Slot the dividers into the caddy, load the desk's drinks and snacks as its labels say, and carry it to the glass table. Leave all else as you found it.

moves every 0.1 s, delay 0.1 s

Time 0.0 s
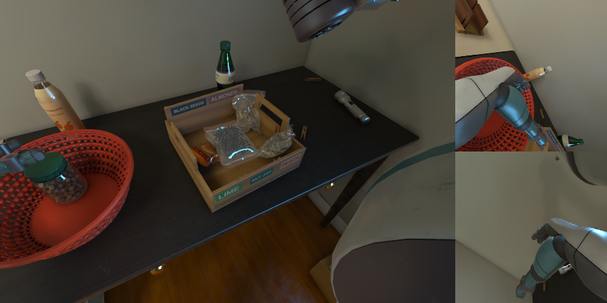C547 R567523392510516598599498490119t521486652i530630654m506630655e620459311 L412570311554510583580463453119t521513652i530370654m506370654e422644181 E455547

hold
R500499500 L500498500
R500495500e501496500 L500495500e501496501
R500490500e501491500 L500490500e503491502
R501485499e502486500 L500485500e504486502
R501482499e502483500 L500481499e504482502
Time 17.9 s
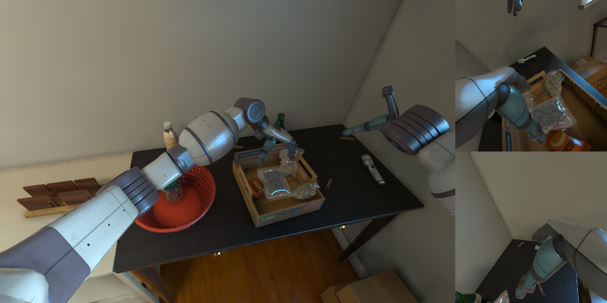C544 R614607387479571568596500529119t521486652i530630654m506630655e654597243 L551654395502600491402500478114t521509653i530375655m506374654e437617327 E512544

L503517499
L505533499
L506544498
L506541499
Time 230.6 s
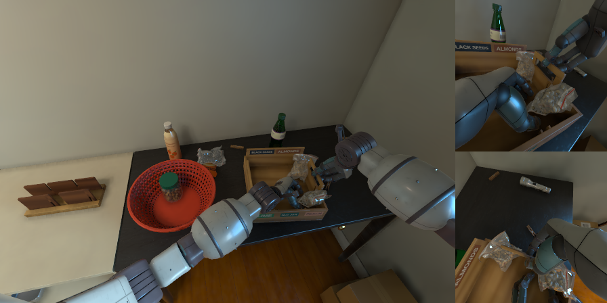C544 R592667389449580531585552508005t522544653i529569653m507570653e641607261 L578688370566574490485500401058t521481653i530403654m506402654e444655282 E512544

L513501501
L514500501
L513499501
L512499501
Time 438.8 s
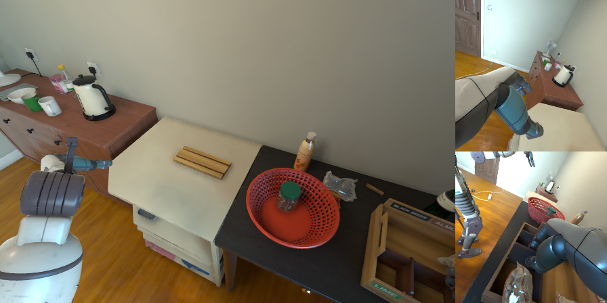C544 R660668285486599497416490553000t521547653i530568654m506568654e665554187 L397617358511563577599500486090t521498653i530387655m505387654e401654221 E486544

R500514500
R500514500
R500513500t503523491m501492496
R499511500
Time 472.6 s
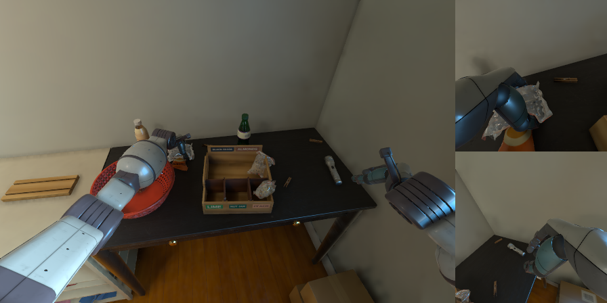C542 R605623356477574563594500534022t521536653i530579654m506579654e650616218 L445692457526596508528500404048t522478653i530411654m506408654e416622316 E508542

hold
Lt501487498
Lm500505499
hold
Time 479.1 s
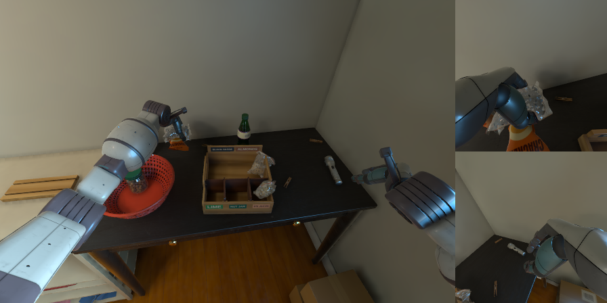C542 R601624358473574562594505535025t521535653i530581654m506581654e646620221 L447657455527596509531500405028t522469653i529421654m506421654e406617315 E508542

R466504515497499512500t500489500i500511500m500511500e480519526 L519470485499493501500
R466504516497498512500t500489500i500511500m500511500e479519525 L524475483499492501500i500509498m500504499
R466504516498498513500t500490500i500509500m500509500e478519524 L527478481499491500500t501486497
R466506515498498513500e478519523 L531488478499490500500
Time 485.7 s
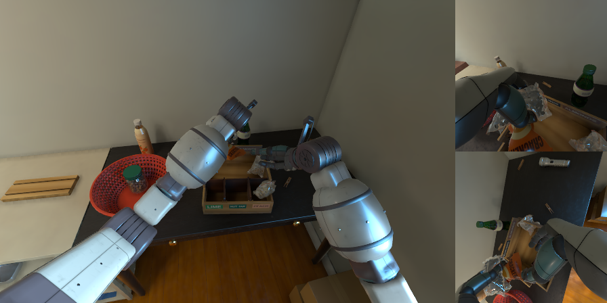C542 R527634391419533548551580532060t521518654i530598654m506598654e594648260 L498639419518596521577500436022t521467653i529424654m506424655e436632312 E508542

R476513517495506505500
R479511514497504504500
R483509511499502502500
R485507510e490499508
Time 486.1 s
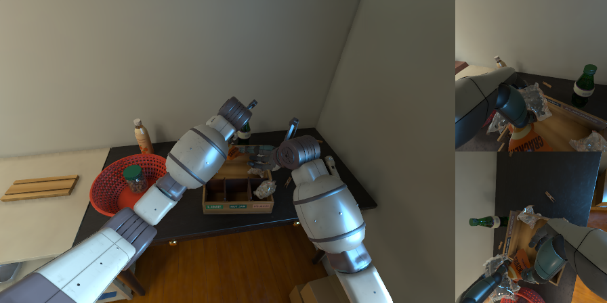C542 R518638396419531551548584525060t521518654i530598654m506598654e585650264 L498639419518596521577500437022t521466653i529424654m506424655e437632311 E508542

R485506510500501500500
R485506510
R485506509e498496509
R491503506e504495508
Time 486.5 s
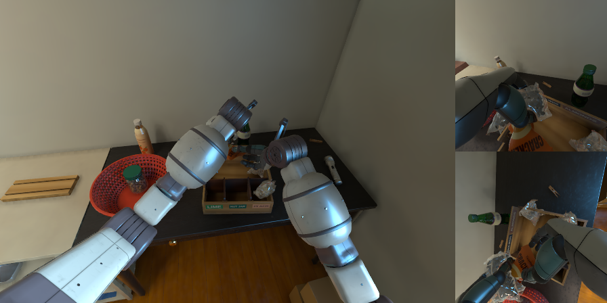C542 R512641401420531551548584525060t521518654i530598654m506598654e582649268 L498639419518596521577500437021t521466653i529424654m506424655e437632311 E508542

R498501502
hold
hold
hold
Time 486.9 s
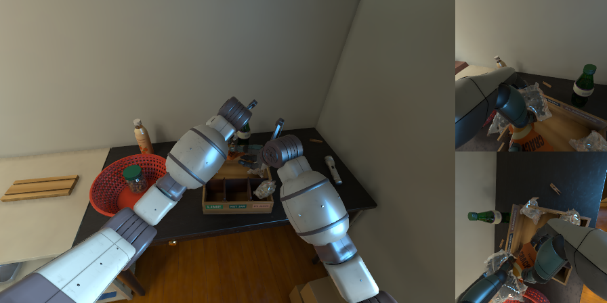C542 R511641401420531551548584525060t521518654i530598654m506598654e582648269 L498639419518596521577500437021t521466653i529424654m506424655e437632311 E508542

hold
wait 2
Rt500505500i500498500m500498500
Rt500507500i500495500m500495500
Rt500507500
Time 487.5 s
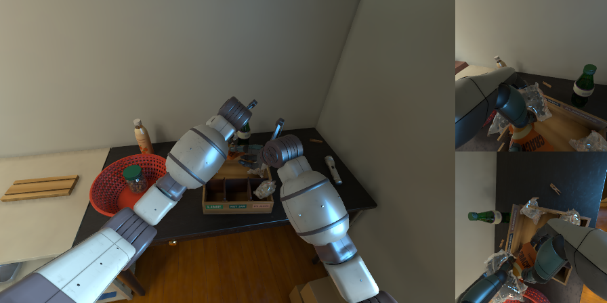C542 R511641401420531551548584525056t521520654i530597654m506597654e583648269 L498639419518596521577500437021t521466653i529425654m506424654e437632311 E508542

Rt500505500i500495500m500495500
Rt500504500i500495500m500495500
Rt500504500i500495500m500495500
Rt500504500i500495500m500495500
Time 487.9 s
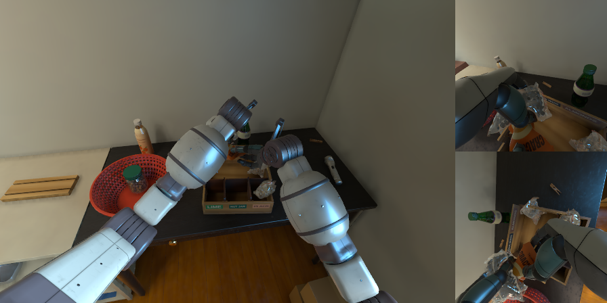C542 R511641401420531551548584525043t521527654i530590654m506590654e583648269 L498639419518596521577500437021t521466653i529425654m506424654e437632311 E508542

Rt500505500i500495500m500495500
Rt500505500i500495500m500495500
Rt500505500i500495500m500495500
Rt500505500i500495500m500495500
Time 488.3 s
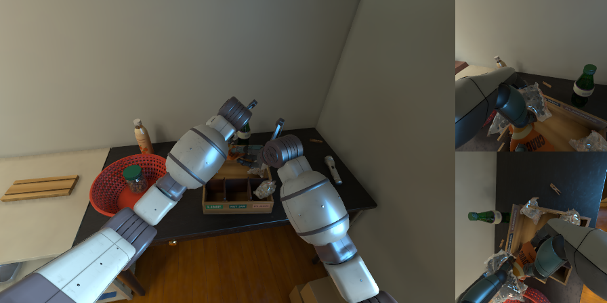C542 R511641401420531551548584525032t521532654i530584655m506584654e583648269 L498639419518596521577500437021t521466653i529425654m506424654e437632311 E508542

Rt500505499i500495500m500495500
Rt500506499i500495500m500495500
Rt500505500i500495500m500495500
Ri500495500m500495500
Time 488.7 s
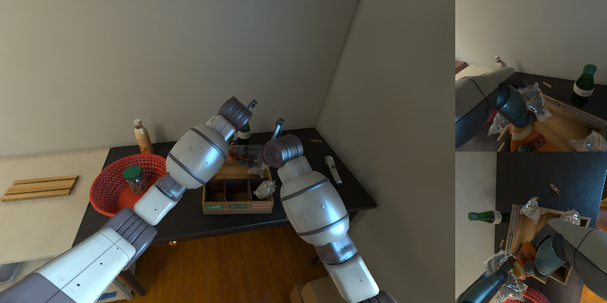C542 R511641401420531551548584525020t522537653i530578655m506578655e583648269 L498639419518596521577500437021t521466653i529425654m506424654e437632311 E508542

Rt500504500i500494500m500495500
Rt500506500i500494500m500495500
Rt500507500i500493500m500495500
Rt500507499i500493499m500495499
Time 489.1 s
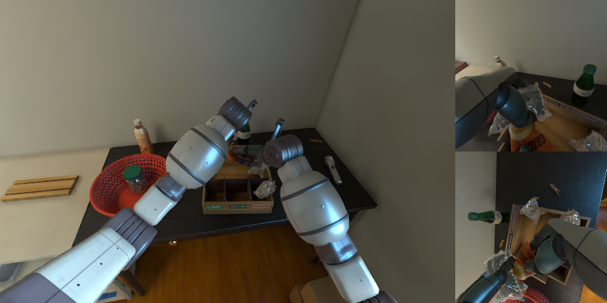C542 R511641401420531551548584525011t522540654i530573655m506572655e583648269 L498639419518596521577500437020t521466653i529425654m506424654e437632311 E508542

Rt500508499i500492499m500494500
Rt499508499i500492499m500495500
Ri500493499m500495500
Rt500502499i500495499m500494499
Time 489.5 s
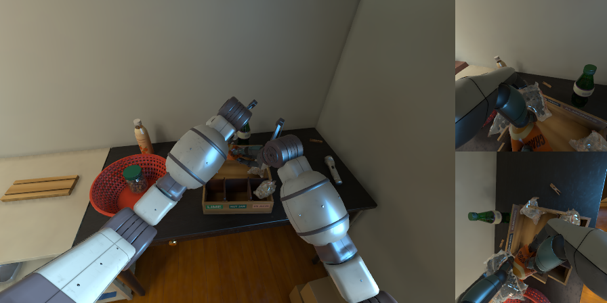C542 R511641401420531551548584525002t521544655i530567656m506566655e583648268 L498639419518596521577500437020t521466653i529425654m506424654e437632311 E508542

Rt501508498i499495498m500498499
Rt501514496i499492497m500497498
Rt501519495i499490497m500497498
Rt502518495i500489496m500496498
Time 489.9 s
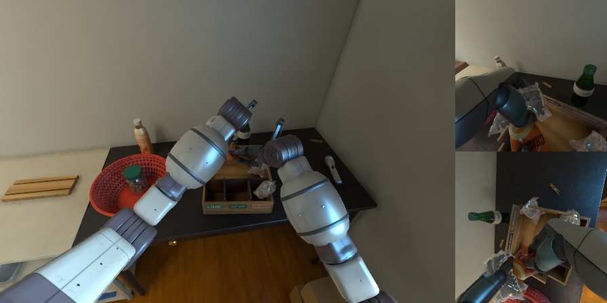C542 R511641401420531551548584525000t521545654i530566655m506564655e583648268 L498639419518596521577500436020t521465653i529425654m506424654e437632311 E508542

hold
Ri499489496m500495498
hold
Rt502517495
hold
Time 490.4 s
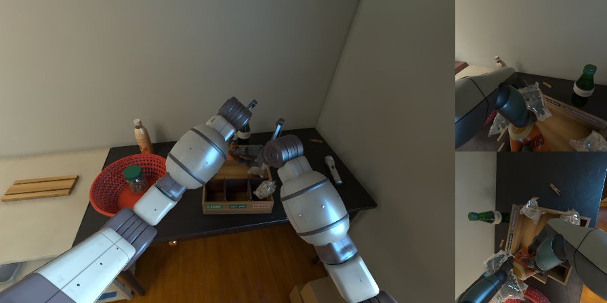C542 R511641401420531551548584525000t520546654i530565656m505564655e583648268 L498639419518596522577500437020t521465653i529425654m506424654e437632311 E508542

hold
hold
Rt503518495
hold
Ri500488496
Rm501494497
hold
hold
Rt502518494
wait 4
R502500497
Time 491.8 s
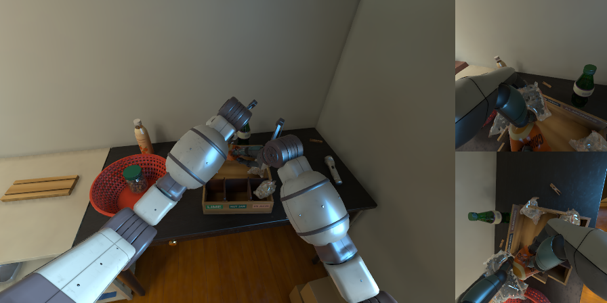C542 R511641401420531551548584525000t520546654i531565656m505565655e583648268 L498639419518596521577500437019t521465653i529425654m506424654e437632311 E508542

R504500494
R505501492
R505501492
R506502492
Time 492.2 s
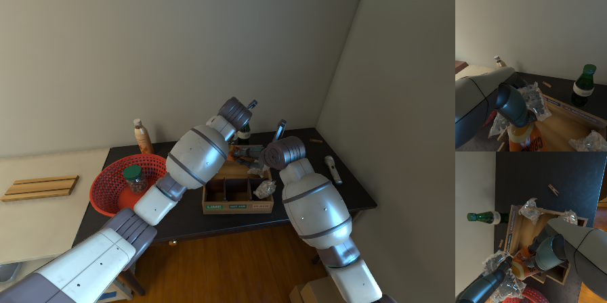C542 R512641399420531551548584525000t520546654i531565656m505564655e584649266 L498639418518596521577500437019t521465653i529425654m506425654e437632311 E508542

R507501492
R507501491
R506501492
R505501494
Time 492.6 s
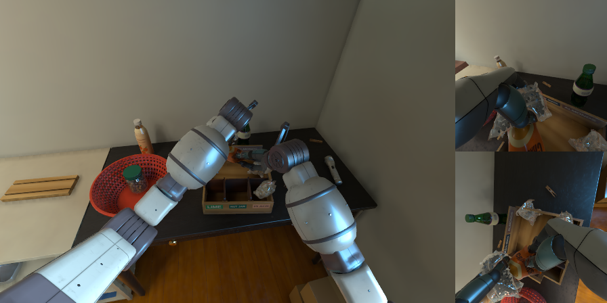C542 R514641396420531551548584525000t521546654i531565656m506563654e585650264 L498639418518596521577500437020t521468653i529427653m506426654e437632311 E508542

hold
Ri498488496
hold
hold
hold
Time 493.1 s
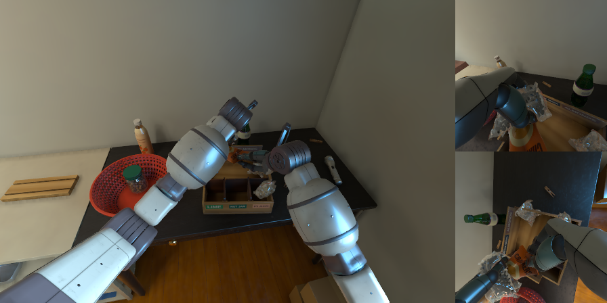C542 R515642395420531551548584525000t520547654i530565656m506562654e586650263 L498639418518596521577500437020t521468653i529427653m506426654e437632311 E508542

hold
hold
hold
hold
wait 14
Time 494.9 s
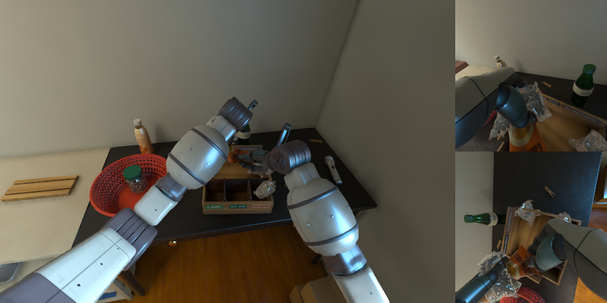C542 R515641395420531551548584525000t520547654i530565656m506562654e586650263 L498639418518596521577500437020t521468653i529427653m506426654e437632311 E508542

hold
hold
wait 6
R503501496
R505501493
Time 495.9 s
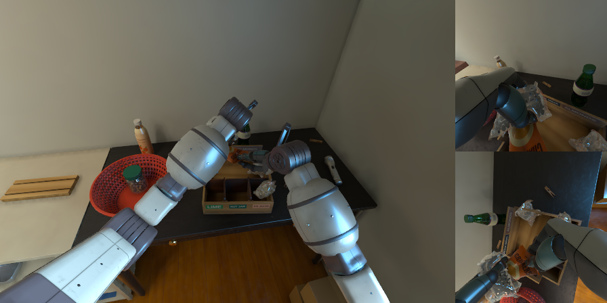C542 R515642395420531551548584525000t520547654i530565656m506562654e586650263 L498639418518596521577500437020t521468653i529427653m506426654e437632311 E508542

R506501491
R507500491
R507501491
R507501492
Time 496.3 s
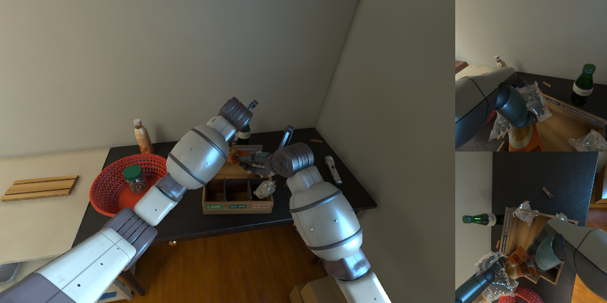C542 R517642392420531551548584525000t521547654i530565656m506561654e587651260 L498639418518596521577500437021t521469653i529427653m506427654e437632311 E508542

R508501491
R508501491
R508502490
R508501491
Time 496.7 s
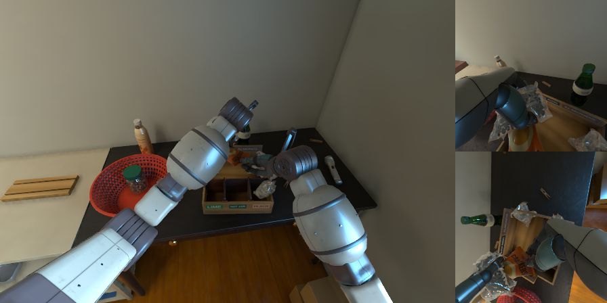C542 R519642390420531551548584525000t522547654i530565656m506559653e589651257 L498639418518596521577500437023t521471654i529428653m506427654e437632311 E508542

R506500493
hold
Rm500499500
hold
